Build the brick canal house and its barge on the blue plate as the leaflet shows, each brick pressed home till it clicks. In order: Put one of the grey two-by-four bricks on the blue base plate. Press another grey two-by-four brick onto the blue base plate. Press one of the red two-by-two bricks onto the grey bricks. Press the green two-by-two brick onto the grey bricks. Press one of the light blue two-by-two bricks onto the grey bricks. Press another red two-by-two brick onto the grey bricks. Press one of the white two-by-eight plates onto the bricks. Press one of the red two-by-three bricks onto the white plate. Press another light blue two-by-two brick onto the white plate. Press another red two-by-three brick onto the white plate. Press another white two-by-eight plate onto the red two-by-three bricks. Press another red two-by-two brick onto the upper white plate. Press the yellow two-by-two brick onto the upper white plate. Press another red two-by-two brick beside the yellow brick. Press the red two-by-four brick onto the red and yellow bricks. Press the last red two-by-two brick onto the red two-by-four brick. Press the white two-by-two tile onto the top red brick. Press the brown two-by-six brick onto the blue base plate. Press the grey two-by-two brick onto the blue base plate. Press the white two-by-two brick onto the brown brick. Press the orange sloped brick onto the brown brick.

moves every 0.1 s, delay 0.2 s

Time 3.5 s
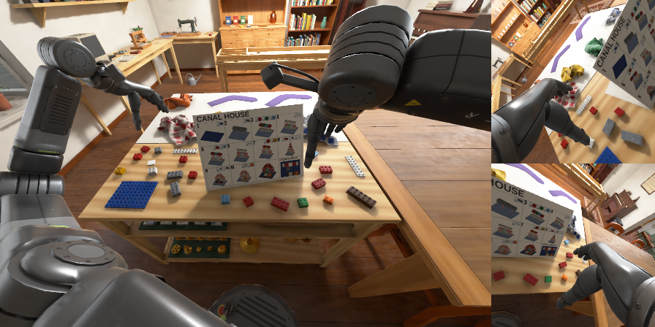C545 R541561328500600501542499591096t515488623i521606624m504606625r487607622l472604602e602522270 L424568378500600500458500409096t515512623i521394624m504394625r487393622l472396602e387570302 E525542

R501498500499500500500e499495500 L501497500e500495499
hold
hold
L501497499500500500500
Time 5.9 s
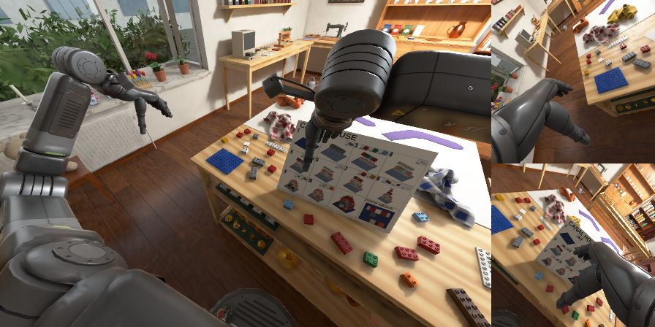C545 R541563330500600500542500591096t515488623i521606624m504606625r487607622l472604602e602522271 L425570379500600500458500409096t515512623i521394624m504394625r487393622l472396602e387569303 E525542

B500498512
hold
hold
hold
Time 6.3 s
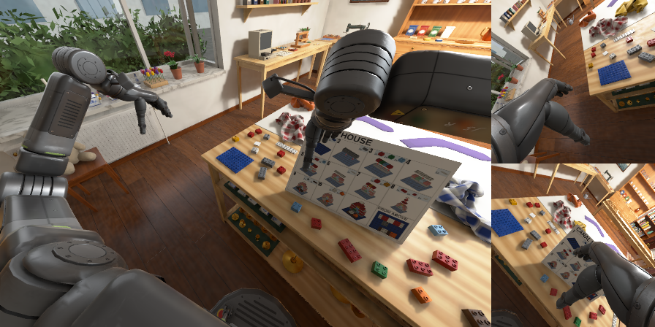C545 R541563330500600500542500591096t515488623i521606624m504606625r487607622l472604602e602522271 L425570379500600500458500409096t515512623i521394624m504394625r487393622l472396602e387569303 E525542

hold
hold
hold
Lr500503501
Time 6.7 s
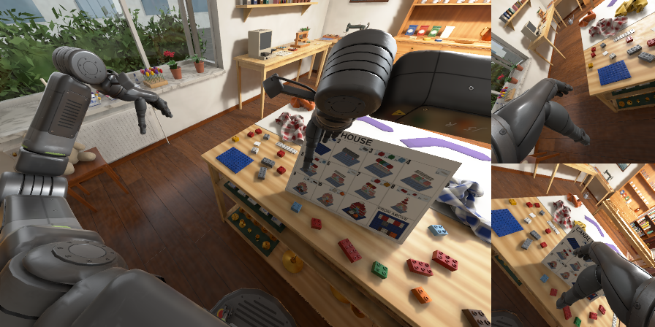C545 R541563330500600500542500591096t515488623i521606624m504606625r487607622l472604602e602522271 L425570379500600500458500409096t515512623i521394624m504394625r487393622l472396602e387569303 E525542

Li501500500m501500500r500525500l501510505
Li502500500m502500500r501555484l504540505
Li502500500r502558458l507562483
Lr502537446l506551456
Lr501512463l503523457
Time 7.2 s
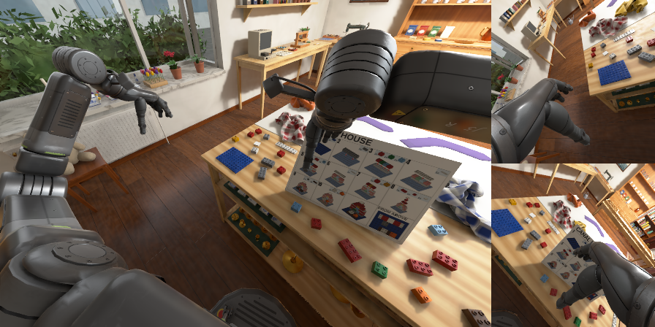C545 R541563330500600500542500591096t515488623i521606624m504606625r487607622l472604602e602522271 L425570379500600500458500409096t515512623i523395624m506394625r488448604l476439606e387569303 E525542

Lr501501485l500502474
Ll500500494
L503500499t500497501i500506501m500503500r500500499l500499496
L511504501t500491501i500512501m500509500r500500499
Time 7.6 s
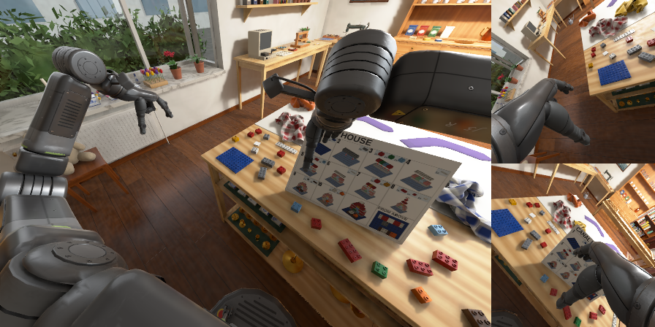C545 R541563330500600500542500591096t515488623i521606624m504606625r487607622l472604602e602522271 L425570379500600500458500409096t515512623i523394624m506394625r490460567l478462562e387569303 E525542

L522509504500501500500t500489501i501514501m500512500
L535515507500502500500t500489500i501512500m500512500
L544520509500502500500t500488500i500511500m500512500
L548523510501502500500t500487500i500504500m500512500
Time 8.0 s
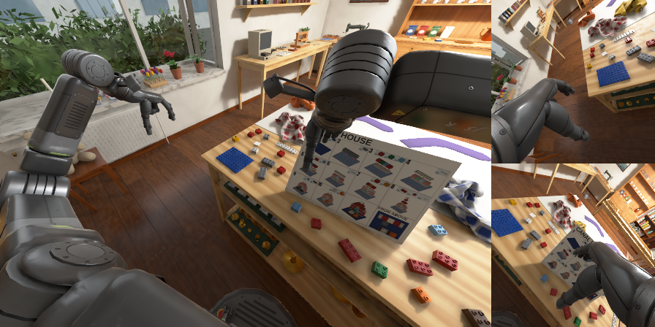C545 R541563330500600500542500591096t515488623i521606624m504606625r487607622l472604602e602522271 L431573381500600500457500410081t515502624i524408626m506404625r490460566l478461560e390570305 E525542

L548523510501503500500t500493500i500504500m501505500
L548523509500503500500t500495500i500503500m501505500
L549523509500502500500t500496500m500502500
L549523509501502500500t501484499i499508500m500508499r500500497l501500498
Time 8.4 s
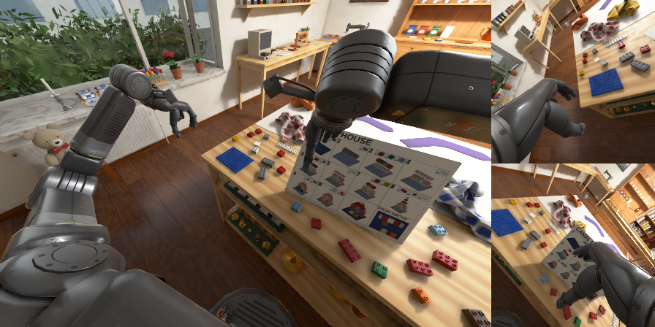C545 R541563330500600500542500591096t515488623i521606624m504606625r487607622l472604602e602522271 L451584385500600500454500411059t515490624i524416626m506416625r490460566l478461559e400578314 E525542

L548522509501503499500t500498500i500502500m500502500r500500499l501500500
L548522509t500503500i500499500m500499500r500500501
L548523509500502500500
L549523509500503500500
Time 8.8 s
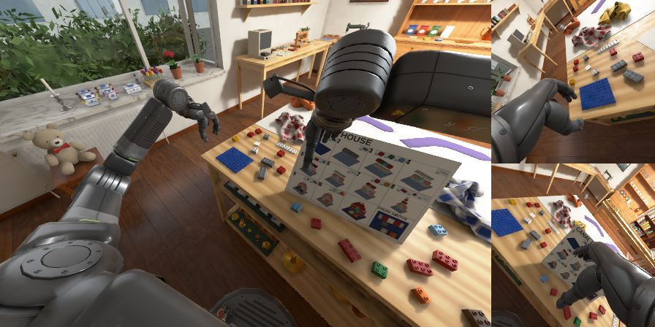C545 R541563330500600500542500591096t515488623i521606624m504606625r487607622l472604602e601522271 L471594389500600500451500413046t516482624i523421626m506421625r490460565l479461559e414585321 E525542

L548523509501503500500
L547523509501502500500
L548523509501502500500
L549523509501502500500
